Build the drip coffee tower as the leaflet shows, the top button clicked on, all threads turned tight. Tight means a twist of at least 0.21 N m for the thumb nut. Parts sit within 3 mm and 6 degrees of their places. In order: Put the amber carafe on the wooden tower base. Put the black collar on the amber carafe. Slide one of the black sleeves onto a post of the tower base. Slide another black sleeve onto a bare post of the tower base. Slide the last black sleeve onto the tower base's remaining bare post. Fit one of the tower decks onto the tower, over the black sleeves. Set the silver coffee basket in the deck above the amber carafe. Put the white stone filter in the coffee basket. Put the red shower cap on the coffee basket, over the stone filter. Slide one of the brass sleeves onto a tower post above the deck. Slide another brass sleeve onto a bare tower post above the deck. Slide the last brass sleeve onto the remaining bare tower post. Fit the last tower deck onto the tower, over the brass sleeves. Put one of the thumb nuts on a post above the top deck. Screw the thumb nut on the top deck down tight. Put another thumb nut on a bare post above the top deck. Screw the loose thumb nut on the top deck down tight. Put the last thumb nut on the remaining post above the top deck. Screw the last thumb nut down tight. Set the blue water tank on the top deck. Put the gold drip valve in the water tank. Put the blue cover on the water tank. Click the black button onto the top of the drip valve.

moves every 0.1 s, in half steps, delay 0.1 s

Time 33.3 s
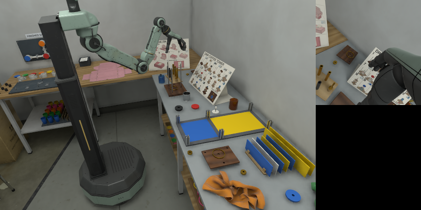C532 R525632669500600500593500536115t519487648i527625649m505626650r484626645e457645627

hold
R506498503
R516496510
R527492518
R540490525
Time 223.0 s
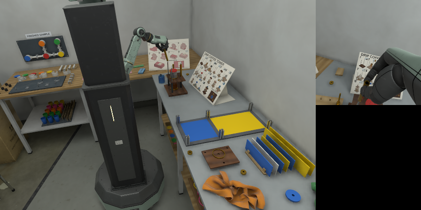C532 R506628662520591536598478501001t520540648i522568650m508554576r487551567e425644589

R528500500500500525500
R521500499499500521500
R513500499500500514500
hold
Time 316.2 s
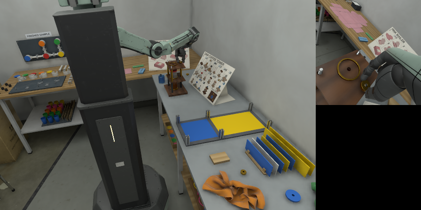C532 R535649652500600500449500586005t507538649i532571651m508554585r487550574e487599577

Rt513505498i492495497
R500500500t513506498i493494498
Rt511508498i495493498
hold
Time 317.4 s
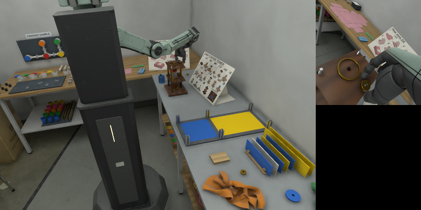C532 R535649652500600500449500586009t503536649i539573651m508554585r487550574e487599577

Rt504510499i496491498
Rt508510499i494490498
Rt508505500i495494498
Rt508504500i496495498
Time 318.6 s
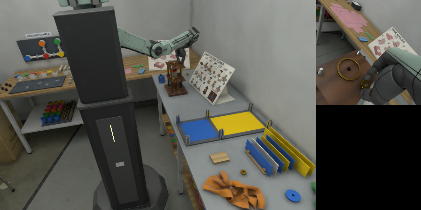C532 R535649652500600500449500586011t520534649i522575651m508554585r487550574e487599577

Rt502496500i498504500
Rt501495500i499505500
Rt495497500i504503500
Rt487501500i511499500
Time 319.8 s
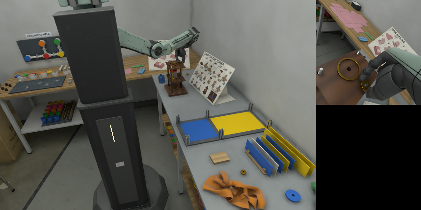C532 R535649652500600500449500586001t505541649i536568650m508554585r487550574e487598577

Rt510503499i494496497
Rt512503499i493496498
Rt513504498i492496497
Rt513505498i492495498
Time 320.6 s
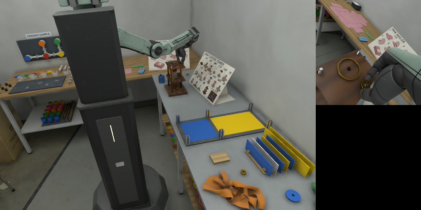C532 R535649652500600500449500586012t521534649i522575651m508554585r487550574e487598577

Rt502495500i499505500
Rt497496500i501504500
Rt490499500i508501500
Rt483504500i515496500
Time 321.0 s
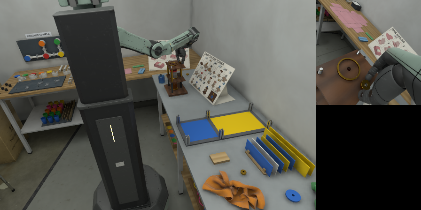C532 R535649652500600500449500586018t518529649i523580651m508554585r487550574e487598577

Rt482509500i516492500
Rt489510499i510491499
Rt499510499i502491498
Rt506510499i496490498
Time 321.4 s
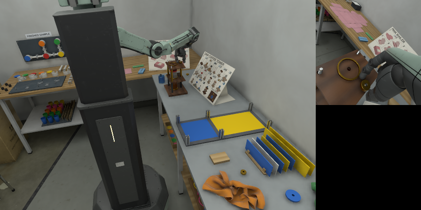C532 R535649652500600500449500586003t502540649i539570650m508554585r487550574e487598577

Rt508509500i494491498
Rt508505500i495494499
Rt508504500i495495498
Rt509503499i495496498
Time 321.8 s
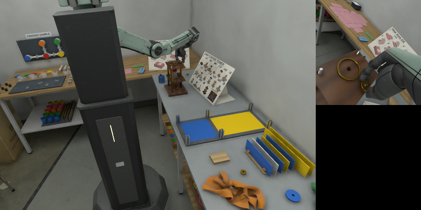C532 R535649652500600500449500586001t505541649i535568650m508554585r487550574e487598577

Rt511503499i494496498
Rt512503499i492496498
Rt513504498i492495497
Rt513506498i493494497
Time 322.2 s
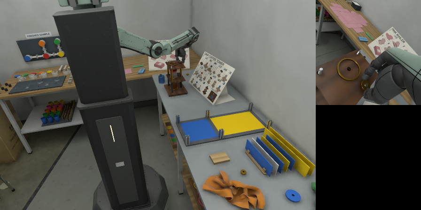C532 R535649652500600500449500586009t512535649i527573651m508554585r487550574e487598577

Rt512508498i495493498
hold
Rt504498500i498502500
Rt502495500i499505500
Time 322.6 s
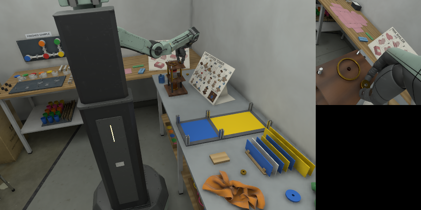C532 R535649652500600500449500586012t521534649i521575651m508554585r487550574e487598577

Rt500495500
Rt493497500i505503500
Rt485502500i512498500
Rt481507500i516493500
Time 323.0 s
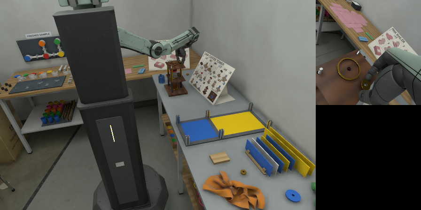C532 R535649652500600500449500586018t515530649i527579651m508554585r487550574e487598577

Rt486510499i513491499
Rt495510500i505491499
Rt503510499i498491498
Rt507510499i494490498
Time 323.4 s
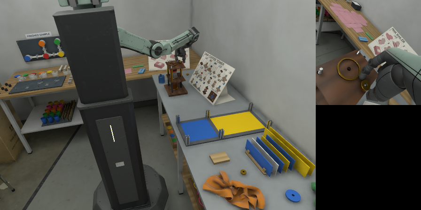C532 R535649652500600500449500586001t503541649i538568650m508554585r487550574e487598577

Rt508505500i495493499
Rt508504500i495495498
Rt509503500i495495498
Rt510503499i494496497
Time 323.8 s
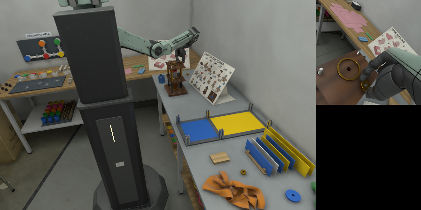C532 R535649652500600500449500586002t505540649i535569650m508554585r487550574e487598577

Rt511503499i493496498
Rt512504498i492496497
Rt513506498i493495498
Rt512507498i493493498
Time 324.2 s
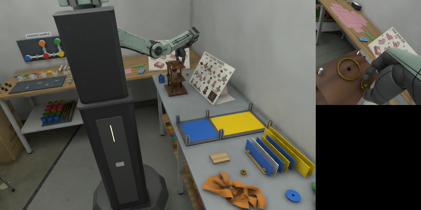C532 R535649652500600500449500586010t514535649i526574650m508554585r487550574e487598577

Rt510508498
Rt505499500i497501500
Rt503496500i499504500
Rt501495500i499505500
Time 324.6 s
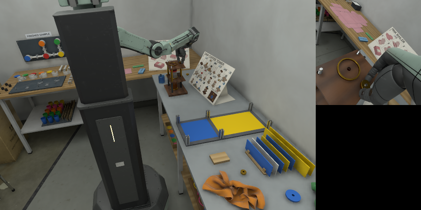C532 R535649652500600500449500586014t521533649i521576651m508554585r487550574e487598577

Rt496496500i503503500
Rt488500500i510500500
Rt482506500i516495500
Rt483509500i516492500
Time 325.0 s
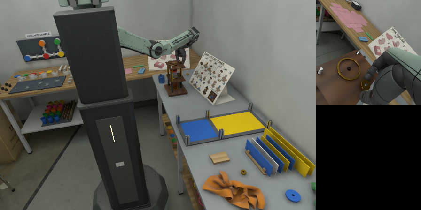C532 R535649652500600500449500586016t510531649i530578651m508554585r487550574e487598577

Rt491510499i508491499
Rt501510499i500491498
Rt507510499i495490497
Rt508508500i495491498
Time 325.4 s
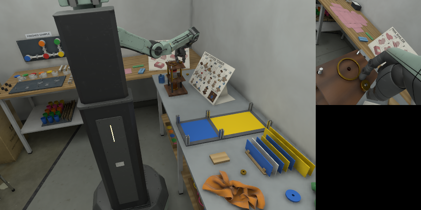C532 R535649652500600500449500586000t504541649i537568650m508554585r487550574e487598577

Rt508504500i496494499
Rt508504500i495495499
Rt510503499i494496498
Rt511503499i493496497
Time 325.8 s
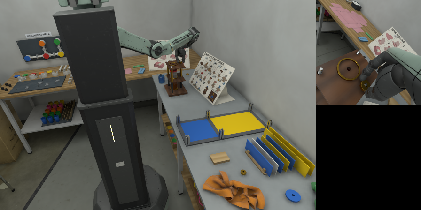C532 R535649652500600500449500586003t506540649i534569651m508554585r487550574e487598577

R500502500t512504498i492496497
Rt513505498i492495497
Rt512506498i492494498
Rt511508498
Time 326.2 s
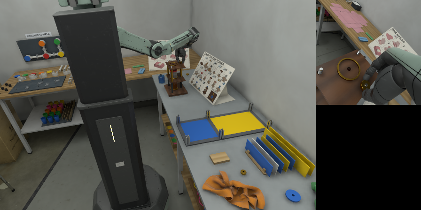C532 R535649652500600500449500586011t515534649i525574650m508554585r487550574e487598577

Rt509509498
Rt504498500i498503500
Rt502495500i499505500
Rt499495500i500505500
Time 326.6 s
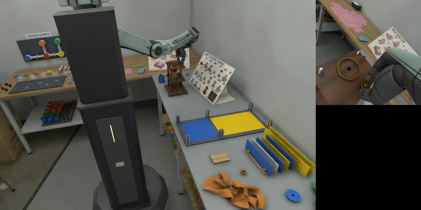C532 R535649652500600500449500586014t522532649i521577651m508554585r487550574e487598577

Rt492498500i507502500
Rt484503500i514497500
Rt482508500i517492500
Rt487510500i511491500
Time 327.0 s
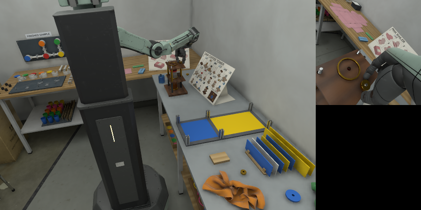C532 R535649652500600500449500586013t507532649i535576651m508554585r487550574e487598577

Rt496510500i503491499
Rt504510499i496491498
Rt508509499i494490497
Rt508505500i495494499
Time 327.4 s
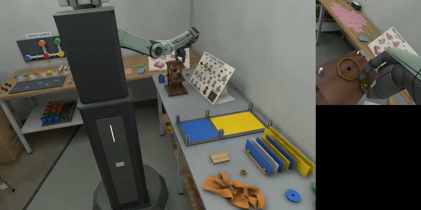C532 R535649652500600500449500586000t504542649i537568650m508554585r487550574e487598577

Rt508504500
Rt509503500i495495498
Rt511503499i494496497
Rt512503498i492496497
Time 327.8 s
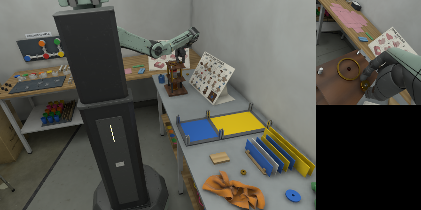C532 R535649652500600500449500586004t507539649i533570651m508554585r487550574e487598577

Rt513504498i492496497
Rt513506498i493494497
Rt511508498i494493498
Rt509509498
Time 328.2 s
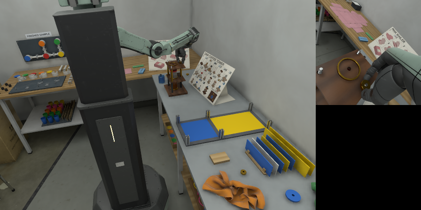C532 R535650652500600500449500586011t517534649i524575650m508554585r487550574e487598577

Rt505499500i497502500
Rt503496500i499504500
Rt501495500i499505500
Rt495497500i504503500
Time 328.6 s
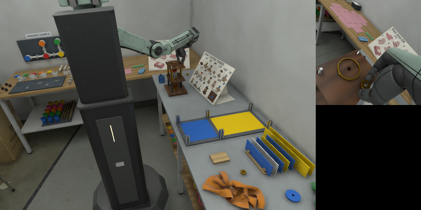C532 R535649652500600500449500586016t522531649i521578651m508554585r487550574e487598577

Rt487501500i512499500
Rt482506500i517494500
Rt484509500i515491500
Rt492509499i506491499
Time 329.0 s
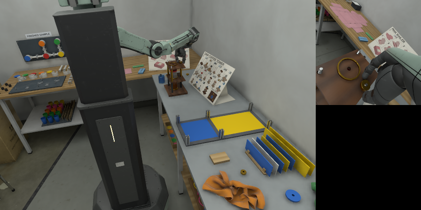C532 R535649652500600500449500586011t504534649i538574651m508554585r487550574e487598577

Rt501510499i498491498
Rt507510499i494490498
Rt509506500i495493498
hold
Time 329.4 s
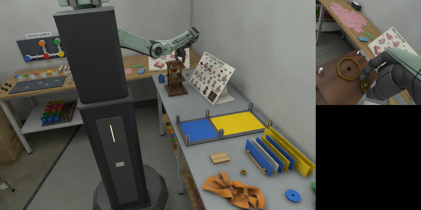C532 R535649652500600500449500586000t505541649i536568650m508554585r487550574e487598577

Rt508504500i496495498
Ri495495498
Rt509504499i495496498
Rt510504499i495496498
Rt510504499i495495498
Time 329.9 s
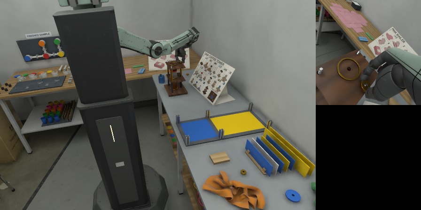C532 R535649652500600500449500586004t507539649i533570650m508554585r487550574e487598577

Rt510505499i495495498
hold
Rt502499500i498502500
Rt500497500i500503500
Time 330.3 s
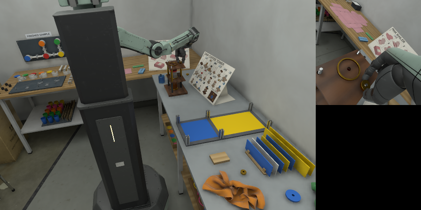C532 R535649652500600500449500586008t511536649i529573651m508554585r487550574e487598577

Rt499495500i501505500
Rt498497500i503503500
Rt495500500i506500500
Rt492504500i508496500
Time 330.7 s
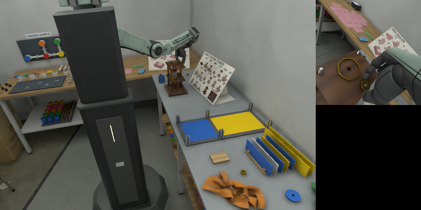C532 R535649652500600500449500586015t510532649i531578651m508554585r487550574e487598577

Rt491507500i508494500
Rt495507499i504493499
Rt501508500i499493499
Rt507509499i495491498
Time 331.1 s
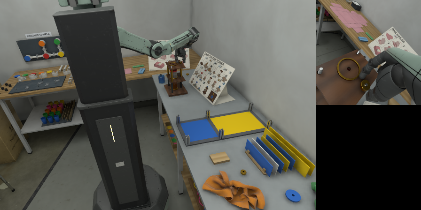C532 R535649652500600500449500586004t501539649i539571650m508554585r487550574e487598577

Rt508509500i494491498
Rt508504500i496494499
hold
hold
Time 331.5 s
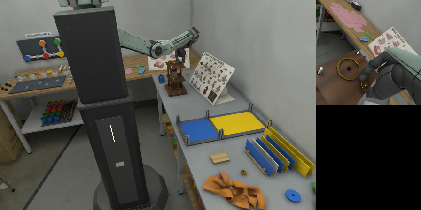C532 R535649652500600500449500586000t505542649i536567651m508554585r487550574e487598577

Ri497495498
Ri496495498
Rt507505500
hold
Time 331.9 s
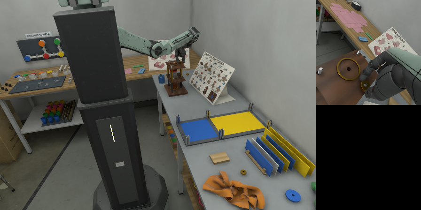C532 R535649652500600500449500586001t506541649i535568651m508554585r487550574e487598577

Rt507505499i497495497
hold
Rt503505499i498495498
Rt499500500i501500500
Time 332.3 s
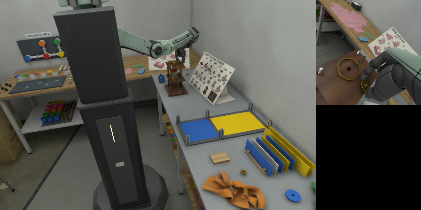C532 R535650652500600500449500586003t507540649i534570650m508554585r487550574e487598577

Rt496497500i504503500
Rt498495500i503504500
Rt503493500i497506500
Rt510492500i490507500
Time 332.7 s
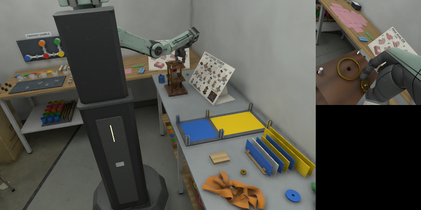C532 R535649652500600500449500586008t504536649i537573650m508554585r487550574e487598577

Rt514494500i486506500
Rt499500500i501500500
Rt501501500i499501500m500499502r500500501
Rt504500500i494503500m500499505r500499505
